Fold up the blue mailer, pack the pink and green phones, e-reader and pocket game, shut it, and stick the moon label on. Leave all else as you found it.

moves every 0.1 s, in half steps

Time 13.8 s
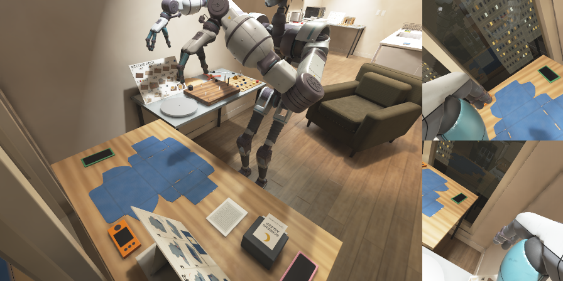C538 R423586607500600499429499430119t521486652i530630654m506630655e521522706 L489576455501600500572500570119t522514652i530370654m506370654e593579420

hold
hold
hold
hold
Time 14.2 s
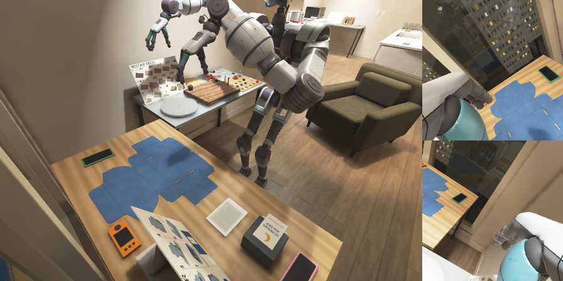C538 R422586607500600499429500430119t521486652i530630654m506630655e521522705 L489577455501600500572500570119t522514652i530370654m506370654e593579420

hold
hold
hold
R541500497518500481500
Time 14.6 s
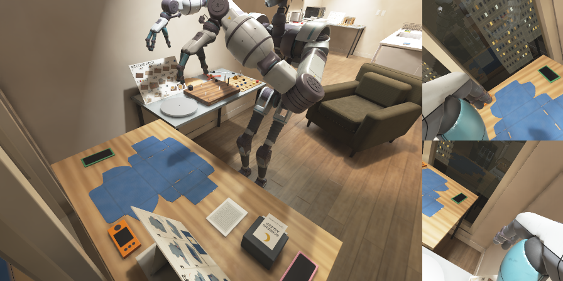C538 R423586607501600501428501430119t521486652i530630654m506630654e521522705 L489577455501600500572500570119t522514652i530370654m506370654e593579420

R584502495537500465500
R603502491547500457500
R606502491548500455500
R605502492547500453500
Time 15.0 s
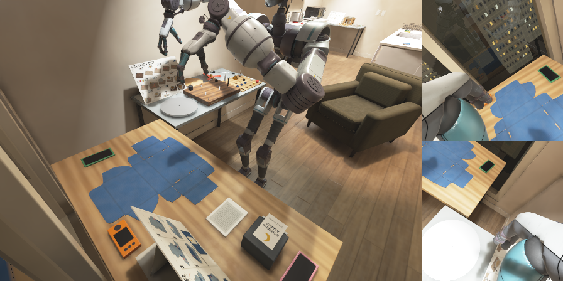C538 R446587607531590531435544438119t521486652i530630654m506630654e515514698 L489577454501600500572500570119t522514652i530370654m506370654e593579420

R597504494543500455500e445470450
R560502498528500471500
R523500499
hold
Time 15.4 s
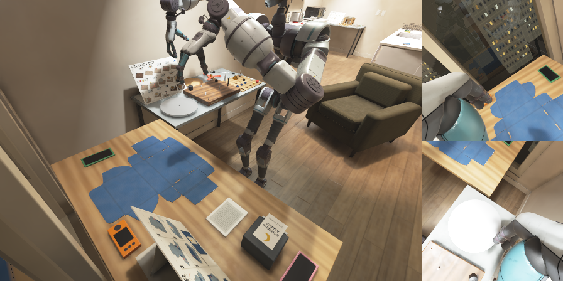C538 R457586607545577545444563446119t521486652i530630654m506630654e507510692 L489577454501600500572500570119t522514652i530370654m506370654e593579420

R503500502
hold
B501504500
B503512501
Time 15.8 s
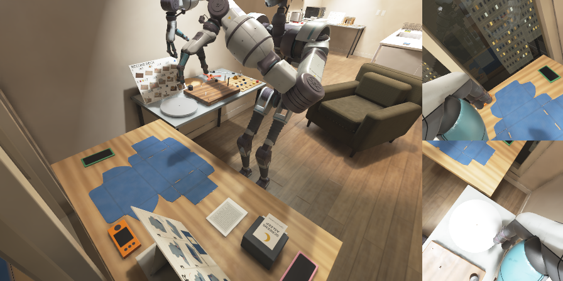C538 R458587607545577545445564446119t521486652i530630654m506630654e508510691 L490577454501600500572500570119t522514652i530370654m506370654e594579420

B504520501
B506527501
B507531502
B507532502
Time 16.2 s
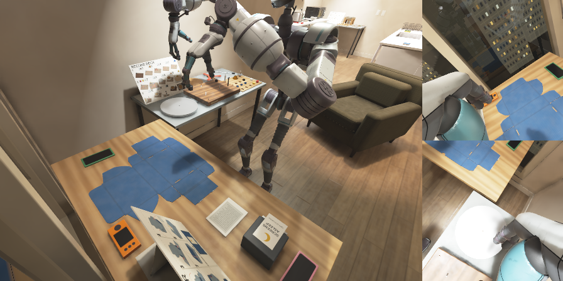C538 R464586595545577545445564446119t521486652i530630654m506630654e513510682 L497577443500600500571500570119t522514652i530370654m506370654e600579411

B506529502
B505525501
B504519501
B502511501
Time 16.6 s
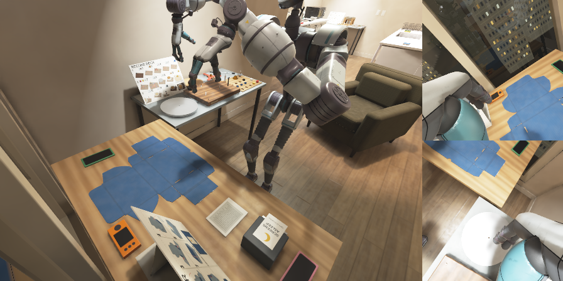C538 R470586586545577546445564446119t521486652i530630654m506630654e518510672 L503577434500600500571500570119t522514652i530370654m506370654e607579401

R498502503
hold
hold
hold
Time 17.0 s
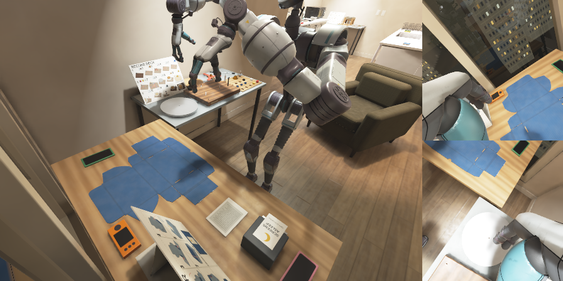C538 R470587586545577546445564446119t521486652i530630654m506630654e519510671 L503577434501600500571500571119t522514652i530370654m506370654e607579401

hold
hold
R478538480484502506500t500503501i500497501m500497500 L486530481502500501500t500497501i500503501m500503500e524484487
R453580463465506512500t500506501i500494501m500493500 L471558465506500502500t500494501i500506501m500507500e542470478
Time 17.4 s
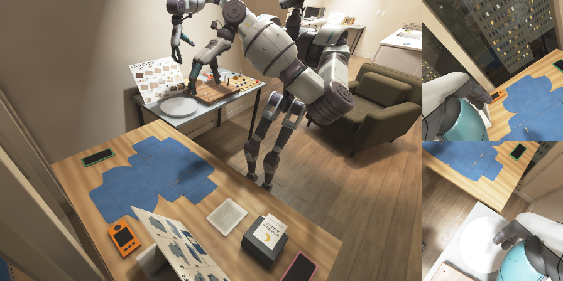C538 R467592583543582539443558442119t521488652i530628654m506629654e518512672 L501580431500600500571500571119t522512652i530372654m506372654e609578400

R440602453458508515500t500509501i500491501m500491500 L462574457508500503500t500491501i500509501m500510500e539494483
R439600451457508516500t500510500i500490500m500490500 L463572455508500503500t500490500i500510500m500510500e521524495
R443598446460506516500t500510500i500490500m500489500 L466574454508498503500t500490500i500510500m500510500e514540500
R446592438463506515500t500510500i500490500m500489500 L467572453507498505500t499490500i500510500m500510500
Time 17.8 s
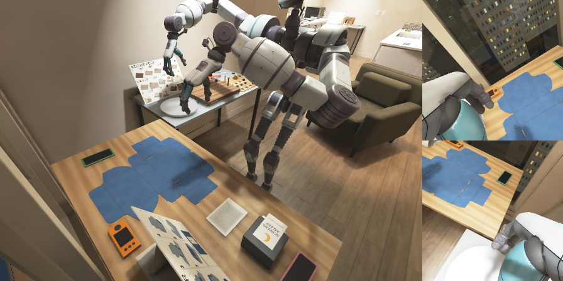C538 R454613571536593512435533431093t522501653i530614655m506615654e514525675 L493595423499600506570496571093t522499653i530386655m506385654e614580398

R449584426468506514500t500511500i500490500m500489500 L467574453507500505500t500489500i500510500m500511500
R450578414475504512500t500511500i500490500m500489500 L466576454507500505500t500489500i500510500m500511500
R452566401483504507500t500511500i500490500m500489500 L465574456505498503500t500489500i500510500m500511500e499552512
R456558392489502505500t500511500i500490500m500489500 L465576456505498503500t500489500i500511500m500511500
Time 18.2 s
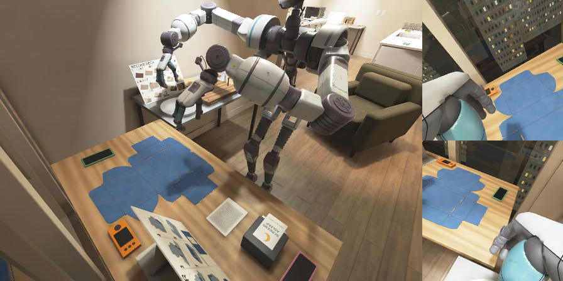C538 R443628552530595496432519429066t522514653i530601655m506601654e502542670 L486610414497599511570494571066t521486653i530399655m506399654e614589400

R458550386t500510500i500489500m500489500 L465576456508500503500t500490500i500511500m500511500
R460544382498502503500t500509500i500489500m500489500 L465572452507500505500t500491500i500511500m500511500
R461542381498502503500t500509500i500489500m500490500 L466572454507498505500t500491500i500511500m500511500
R461542381t500509500i500494500m500495500e443636402 L467574456505498503500t500491500i500506500m500505500
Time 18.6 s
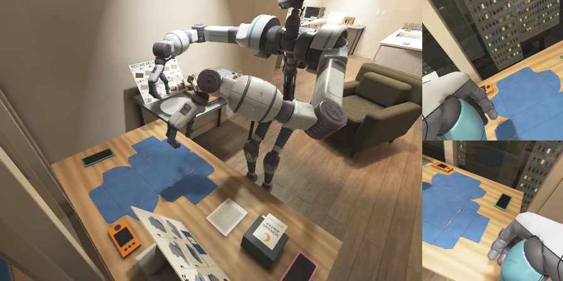C538 R435637528530595494431517429041t522526653i530587655m506587655e487572656 L479625404496599516570491571040t521474653i530413655m506413655e612597403

R461542381t500508500i500494500m500495500 L466574454505500503500t500492500i500505500m500505500
R461542381498500503500t500502499i500495499m500498499 L466574454507500505500t500498499i500505499
R463544382t501512497i500488497m500493498 L465574456507498505500t501488497i500512497m500507498e484522516
R463542382t500501500i500499500m500498500 L467574456504498505500t500499500i500501500m500501500e480518518
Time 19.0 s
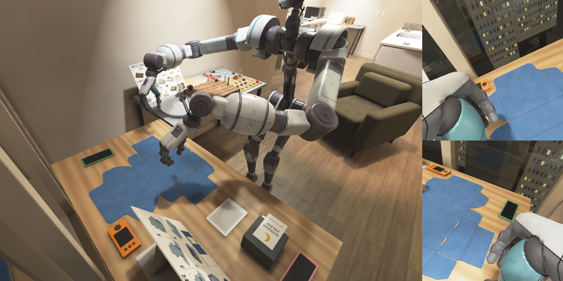C538 R426646503530595493432516429024t522536652i530578653m506582653e478595632 L471641395495598521570488571023t522464652i530422653m506418654e608602406

R461542381t500502500i500499500 L466570454504498505500t500497500i500501500m500501500e476518520
R463542382499502504500t500510498i500496499m500497500 L466572457507500505500t501491498i500504499m500503499
R463544382t500498501i500503501m500501501 L467576456507500505500t500502501i500497501m500499501
R461542381i500505501 L466574457505498503500i500495501m500498501
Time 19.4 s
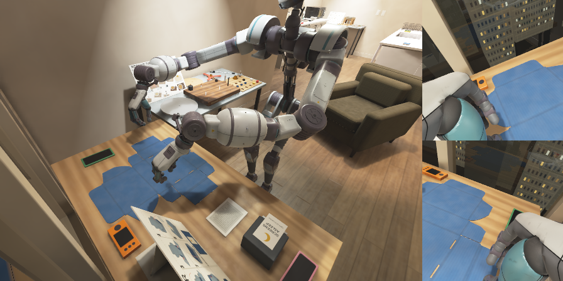C538 R418655478529595493431516429022t522538652i530579654m506582654e473608606 L464656386493596526570486570022t522462652i530421654m506418654e602606411

R460544382498500503500 L470578462503498502500t499507502
R464550387m500501500 L476582469502498504500
R471570409e507520395 L486578481e477512523
R481586433e514522420 L495570494e488510514
